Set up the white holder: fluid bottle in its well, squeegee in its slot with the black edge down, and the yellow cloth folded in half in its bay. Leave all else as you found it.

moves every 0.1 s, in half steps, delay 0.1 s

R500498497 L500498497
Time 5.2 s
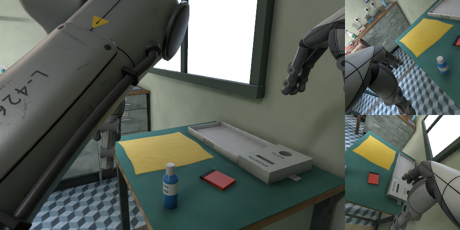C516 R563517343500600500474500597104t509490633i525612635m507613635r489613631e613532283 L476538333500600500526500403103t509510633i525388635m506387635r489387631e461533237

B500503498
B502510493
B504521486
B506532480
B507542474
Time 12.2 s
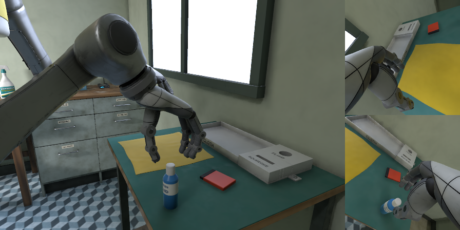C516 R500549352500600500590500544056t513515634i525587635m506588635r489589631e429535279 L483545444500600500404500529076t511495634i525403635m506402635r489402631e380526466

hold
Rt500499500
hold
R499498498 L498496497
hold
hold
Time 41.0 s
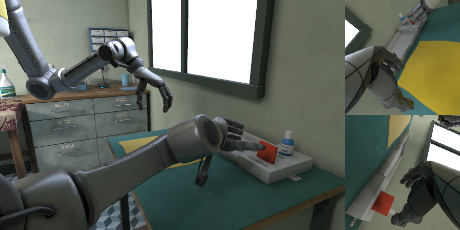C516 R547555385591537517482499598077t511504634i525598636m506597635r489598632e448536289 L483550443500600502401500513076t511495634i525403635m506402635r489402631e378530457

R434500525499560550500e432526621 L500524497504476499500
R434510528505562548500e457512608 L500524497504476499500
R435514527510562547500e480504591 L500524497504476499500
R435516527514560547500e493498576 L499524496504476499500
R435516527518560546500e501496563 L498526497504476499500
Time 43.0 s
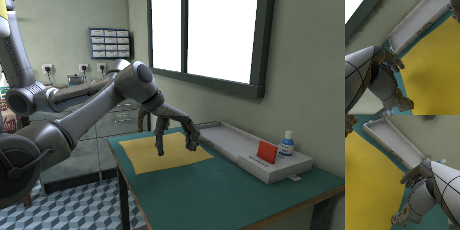C516 R503569398505599491591500541077t511504634i525598636m506597635r489598632e438539316 L483569443497600509409501459076t511495634i525403635m506402635r489402631e376538434

R498532497502500499500e533498471 L499530498
R498520497e526498478 L499520498
R499508498e517498490 L499510498
Re508498497
hold
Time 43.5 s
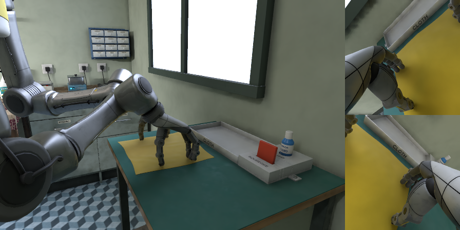C516 R503575398506599491591498541077t511504634i525598636m506597635r489598632e444538312 L483575443497600509409501459076t511495634i525403635m506402635r489402631e375538433

R499500498
hold
R499500498
R499504498 L499502498
R499506498 L498504501
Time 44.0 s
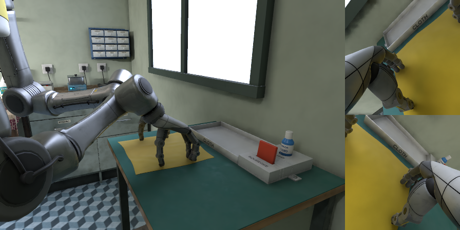C516 R503576398506599492591498541077t511504634i525597636m506597635r489598632e444538312 L483576443497600509409502459076t511495634i525403635m506402635r489402631e375538433

R498508497 L498506501
R500510497
hold
hold
Lt500501500i500501500
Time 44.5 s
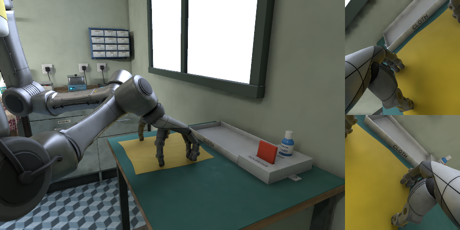C516 R504576398506600492591498541077t511504634i525597636m506597635r489598632e444538312 L483576443498600509409502459077t511496634i525403635m506402635r489402631e375538433

R500510497t501504500i500497500m500496500r500497500e509500496 L501506502t500497500i500505500m500504500r500504500
R504510499t501505500i500496500m500495500r500496500e520498493 L504506502t501496500i500506500m500505500r500505500
R506510501m500495500r500496500e525496494 L504506502i500506500m500505500r500505500
R507510500t500502500i500495500m500495500r500495500e525496494 L505506504i500506500m500505500r500505500
R507510500i500495500m500495500r500495500e525496494 L505506504t501494500i500507500m500505500r500505500
R507510500i500495500m500495500r500495500e525496494 L505506504m500505500r500505500
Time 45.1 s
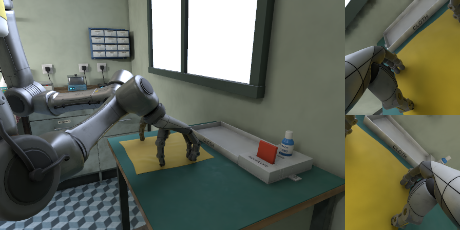C516 R505576399506600492591498541074t511502633i524593635m506590635r489592632e450537310 L485576443498600509409502459071t511496634i525408635m506409635r489409631e377538434

R507508500i500494501m500495500r500495500e526494496 L504506502i500506501m500505500r500505500
R507508500t500503501i500494501m500495500r500495500e526494496 L504506502t501494501i500506501m500505500r500505500
R507510500i500495500m500495500r500495500e526492496 L504506502t501494500i500506500m500505500r500505500
R504510499t500502500i501495500m500495500r500495500e526492496 L504506502t501494500i500505500m500505500r500505500
R504510499t500501500i501495500m500495500r500495500e525492497 L505506504t501495500i500505500m500505500r500505500
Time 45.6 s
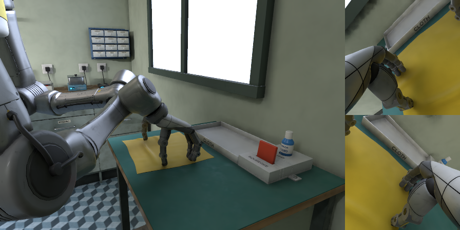C516 R506576400506600492591497541067t510501634i524586635m506582635r489583632e456536309 L487576444498600510409502459058t512491634i525415635m506418635r489418631e378538434

R506510498t500501500m500495500r500495500e525494497 L505506504t501494500i500505500m500505500r500505500
R507510500i500495500m500495500r500494500e517496500 L504506502t501494500i500505500m500505500r500505500
R506510501i500496500m500495500r500494500e510498503 L504506502t501494500i500504500m500505500r500505500
R504510499i500496500m500495500r500494500 L504506502t501494500i500504500m500505500r500505500
R504508499i500497501m500495500r500494500 L504506502t501494500i500504500m500505500r500505500
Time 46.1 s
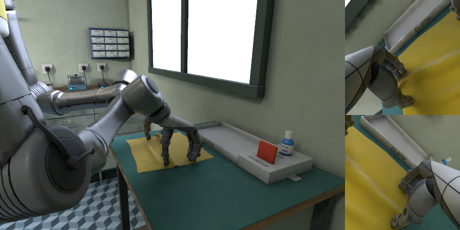C516 R508576400506600493591497541061t510500633i525579635m506574635r489575632e460535309 L488576445498600509409502459048t512487634i524421635m506425635r489425631e380538435

R504508499i500497501m500495500r500494500 L504506502t501493500i500504500m500505500r500505500
R506508501i500497501m500495500r500494500 L505506504t501493500i500504500m500505500r500505500
R504510499i500496500m500495500r500494500 L505506504t501493500i501503500m500505500r500505500
R504510499i500496500m500495500r500494500 L504506502t501493500i500503501m500505500r500505500
R506508498i500496500m500495500r500494500 L504506502t501492500i500503501m500505500r500505500
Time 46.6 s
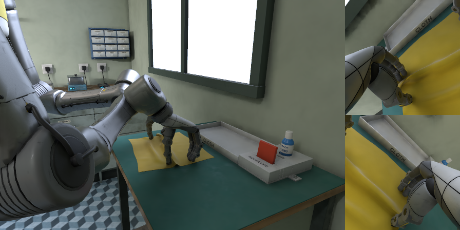C516 R510576401506600493591497541052t510501634i525573635m506565636r489565632e461534309 L490576445498600509409502459037t513484634i525427635m506434636r489434631e381537435

R507508500m500495500r500494500 L505506504t501492500i500503501m500505500r500505500
R506508501i500497501m500495500r500494500 L505506504t501492500i500504500m500505500r500505500
R504508499i500498501m500494500r500494500 L504506502t501492500i500505500m500506500r500505500
R504508499i500498501m500494500r499494499 L504506502t502491500i500504500m500506500r500505500e505496511
R506508498i500497501m500494500r499494499 L505506504t502489499i500505500m500506499r500505500e505494521
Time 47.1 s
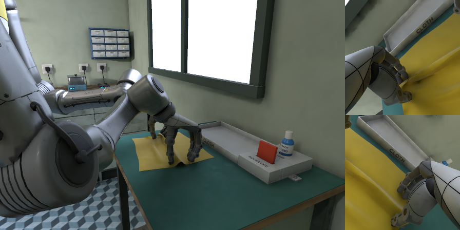C516 R511576402506600492591498541044t511502634i524566635m506558636r489556632e462534310 L491575446498600509409502459024t514479635i524434635m506441636r489441631e383537436

R506508498i500497501m500494500 L505506504t502489499i500505500m500506499r500505500
R504508499i500497500 L504506502t502488499i500505500m500505500r500505500
R503508498i500496500 L503506500t502490500i500505500
Lt500497500i500505500
Ri500497501 Li500505500
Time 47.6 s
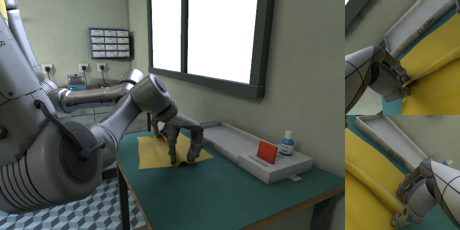C516 R513575402506600492591498541037t511502634i524559635m506551636r488551631e463534311 L493575447498600509409502459009t515470635i525441636m506448636r489448632e384536438

Rt501508501i500499500m500499499 Lt501493499i500503500
Rt501520500i499494497m500496497 Lt502483496i499506497m500504498
Rt502531497i498488494m500493496 Lt503473491i498512494m499507496
Rt503535493i496479493m500493496 Lt503470488i497516492m499509495
Rt503531494i497486496m499497498 Lt503475490i498512495m499509495
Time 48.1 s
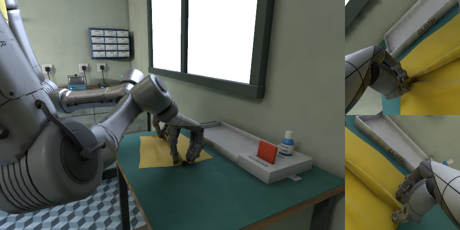C516 R512576402505600492591499541016t513515634i523549631m506545632r488551631e463534311 L493576447498600510409502459000t517461633i524446634m506448636r489448632e384536438

Rt501520496i498493498m499500500 Lt502478492i498511496m500508496
R501500502t500515497i499498499 L499500498t502479492i498510496
R500492500t500515497i499499500 L498492497t502479493
R502478499t500515496 L499478498t502480493
R500458497t500513497m501500500 L499458498t502480493
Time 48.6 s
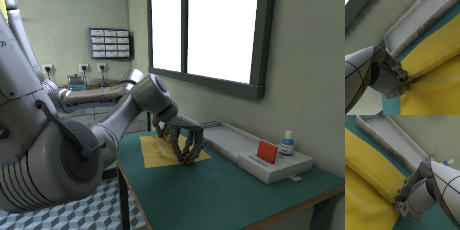C516 R512575402505599491591499541000t515530633i524545632m505545632r488551631e463534311 L492575447497600509409501459000t517460634i526447635m506447636r489448632e384537438

R497448500t500512497 L497450500t502480493
R497456500t500511497 L496456498t502480493
R497470500t500511497e512496503 L499470498t502481493
R499486498t500511497 Lt502481493
Rt500511497 L499496498t502481493
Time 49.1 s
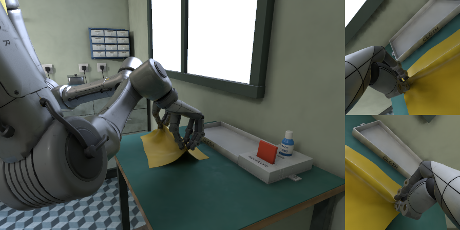C516 R512565402506599492591498541000t515531633i524545632m507547633r488551631e465533312 L493565447498600509409502459000t517460634i526446635m506447636r489448632e386536439

Rt500511497 Lt502481493m500508496
Rt500511497 Lt502481493
Rt500511497 Lt502481493
Rt500511497 Lt502481493
Rt500511497 Lt502481493
Rt500511497 Lt502481493
Rt500511497 Lt502481493
Rt500511497 Lt502481493
R499494498t500511497 L500494497t502481493
